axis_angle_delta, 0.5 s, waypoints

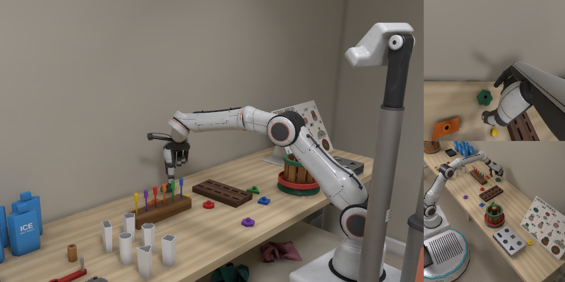R 841 170 79, 4 4 -100, 87 -49 1, 55, tips 22 14 177, 21 119 178, 9 62 106, -14 57 94, -30 55 85. Base. Camera -536 1112 734, 73 -62 -29, -64 -77 2

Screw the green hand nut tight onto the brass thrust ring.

position: 0.5 0.7 -2.4; rotation: 0.45 -0.86 0.24 0.5; gripper: 5.5; thumb: 0.0 -0.1 0.0; middle: 0.0 0.1 0.0; ring: 0.0 -0.1 -0.1; little: 0.0 0.0 0.0
